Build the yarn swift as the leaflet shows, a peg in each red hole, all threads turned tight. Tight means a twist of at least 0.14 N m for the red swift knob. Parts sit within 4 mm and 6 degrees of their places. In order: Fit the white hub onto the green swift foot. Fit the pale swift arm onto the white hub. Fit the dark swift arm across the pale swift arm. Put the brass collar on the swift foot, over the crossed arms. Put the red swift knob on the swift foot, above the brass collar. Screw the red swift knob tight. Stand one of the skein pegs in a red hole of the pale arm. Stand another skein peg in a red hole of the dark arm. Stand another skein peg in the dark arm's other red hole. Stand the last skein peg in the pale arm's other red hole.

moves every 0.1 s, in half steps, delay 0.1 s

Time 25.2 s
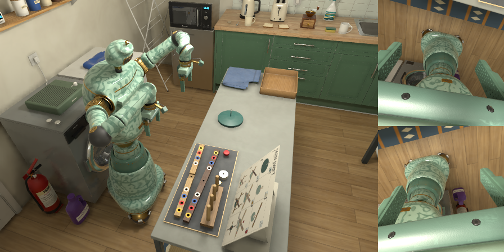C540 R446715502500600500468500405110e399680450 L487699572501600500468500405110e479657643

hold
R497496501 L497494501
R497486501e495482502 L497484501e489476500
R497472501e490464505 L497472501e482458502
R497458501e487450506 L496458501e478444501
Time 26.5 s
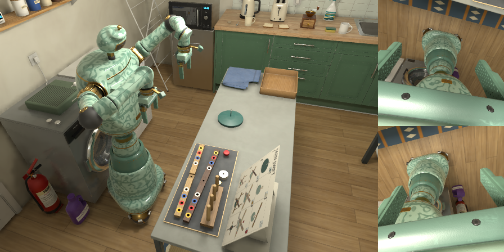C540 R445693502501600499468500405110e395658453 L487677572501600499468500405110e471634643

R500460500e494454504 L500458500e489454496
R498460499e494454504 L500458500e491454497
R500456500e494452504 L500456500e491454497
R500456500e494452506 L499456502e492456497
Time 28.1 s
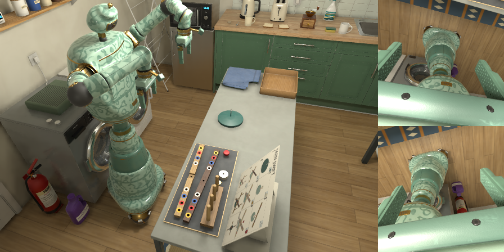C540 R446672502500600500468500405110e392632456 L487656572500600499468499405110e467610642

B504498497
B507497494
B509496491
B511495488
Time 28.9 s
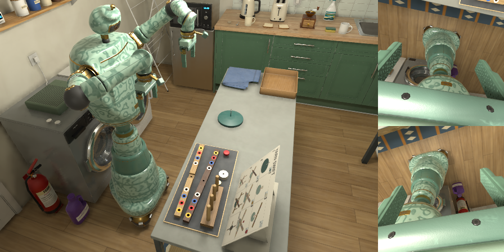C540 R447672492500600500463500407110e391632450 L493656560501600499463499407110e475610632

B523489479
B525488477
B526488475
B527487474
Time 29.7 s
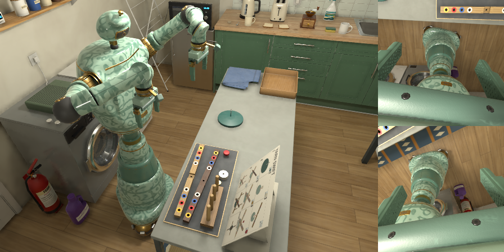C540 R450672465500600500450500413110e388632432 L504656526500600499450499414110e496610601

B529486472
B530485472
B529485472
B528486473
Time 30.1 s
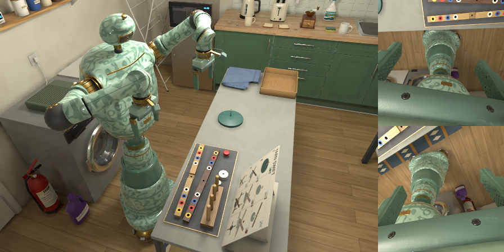C540 R449672450500600500444500417110e385632421 L509656506500600499443499418110e506610581

B527487474
B526488475
B525488477
B524489477
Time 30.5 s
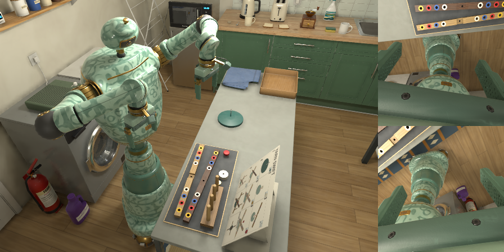C540 R447672436500600500438500422110e381632412 L510656488500600499437500422110e514610562

L513504505500500500500 B522490478
B519492482
L532510511 B517493486
B514494488
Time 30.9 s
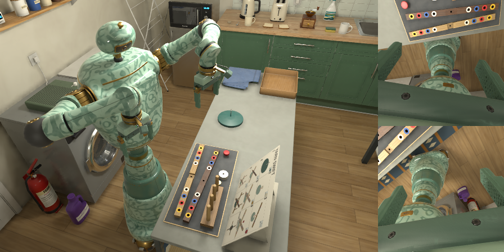C540 R446672425500600500433500426110e382631405 L512656473501600500433500426110e521611548

B510494489
B508495491
B506496494
B503498497
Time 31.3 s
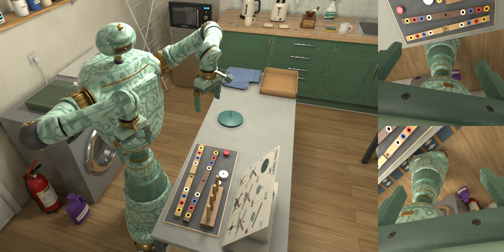C540 R443672420500600500431500428110e380630402 L510655466501600499430500428110e524611540

hold
hold
hold
hold
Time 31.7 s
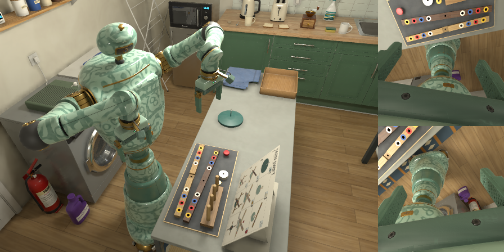C540 R443672420500600500431500428110e380631401 L511656465501600499430500428110e525611539

hold
hold
hold
hold
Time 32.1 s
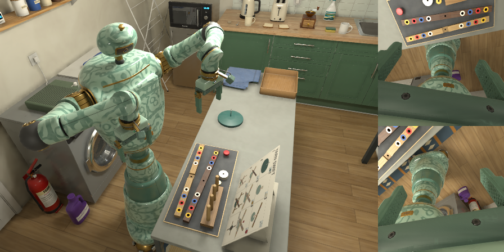C540 R444672419500600500431500428110e380631401 L511656465501600499430500428110e525611539

hold
hold
R506502502 L508508501500502500460
L511516504500504500460
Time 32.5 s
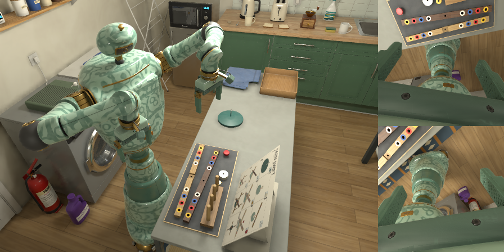C540 R443672419500600500431500428110e380631401 L511656465501600499430500428110e525611539

L517540506500508500460
L521566505500510500500
L526592505499514502500
L528604506499516502500
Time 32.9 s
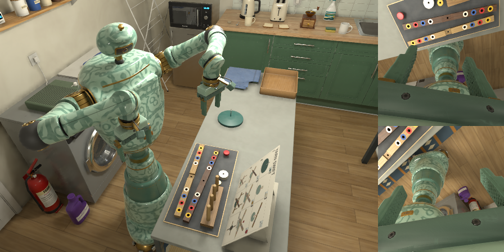C540 R443672420500600500431500428110e380631401 L514665466501600499426500433069e528616539

L527612507502518501500
L527612507502518501500
L527612507500518500500
L525612507500518500500
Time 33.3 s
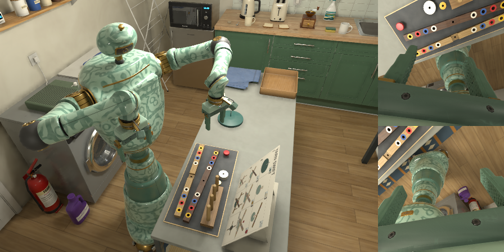C540 R443672420500600500431500428110e380631401 L519688467500600500418500443069e535629540

L525612507500516500500
L525612507500516500500
L525610507500518500500
L525612507500518500500
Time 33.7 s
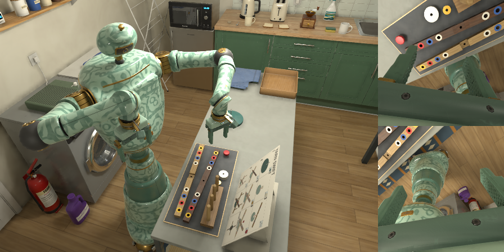C540 R443672420500600500431500428110e380631401 L524710469500600500412500453069e539643541

L525612507500518500500
L525612507500518500500
L525612507500518500500
L523612506498516499500
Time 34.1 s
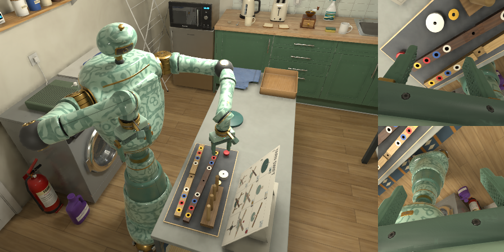C540 R443672420500600500431500428110e380631401 L528733470500600501406500466069e540658541

L521608505498516499500
L520602505500516500500
L518588502500514500500
L515572501500512500500
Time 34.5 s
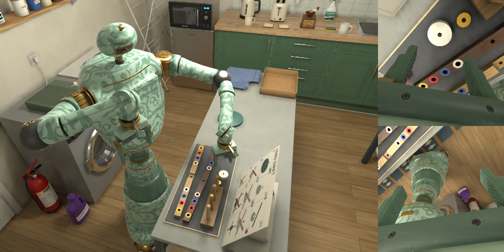C540 R443672420500600500431500428110e380631401 L532754471500600501403500477069e538672540

L510550501
L506532500498504499500
hold
hold
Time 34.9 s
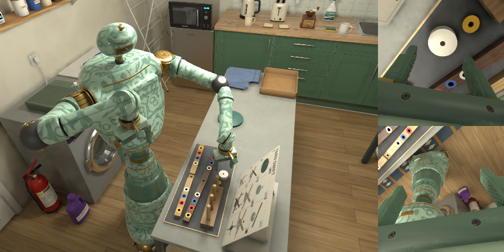C540 R443672420500600500431500428110e380630401 L533763472500600500402500482069e536678538

hold
hold
L504506499
L507508498
hold
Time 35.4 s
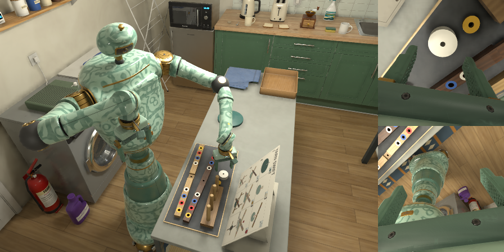C540 R443672420500600500431500428110e380631401 L533763472501600500402501481069e536679538

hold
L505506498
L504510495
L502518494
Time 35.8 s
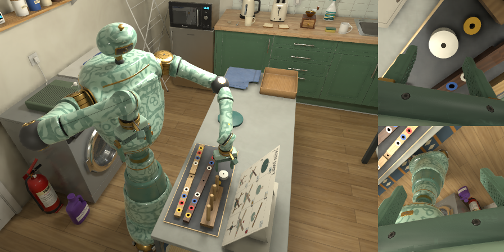C540 R443672420500600500431500428110e380631401 L534764471501600500402501481069e536679538

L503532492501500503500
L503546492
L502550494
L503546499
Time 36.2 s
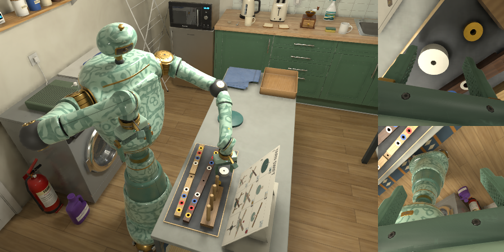C540 R443672420500600500431500428110e380631401 L533770470499600500402500481069e534683535

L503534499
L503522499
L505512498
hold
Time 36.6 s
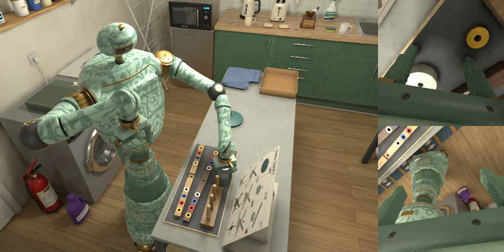C540 R443672420500600500431500428110e380631401 L533776470500600500402500481069e531687534

hold
L503504499
hold
L504496499
L505488498
L505472498
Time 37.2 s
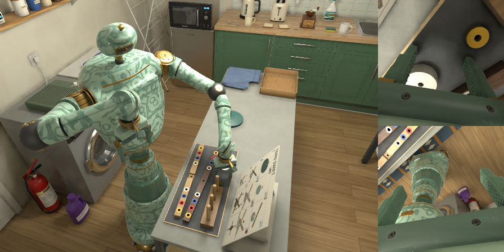C540 R443672420500600500431500428110e380631401 L533775470500600500402500481069e532687534

L504458501
L510452525e525454524
L515458548500502500500
L515476558
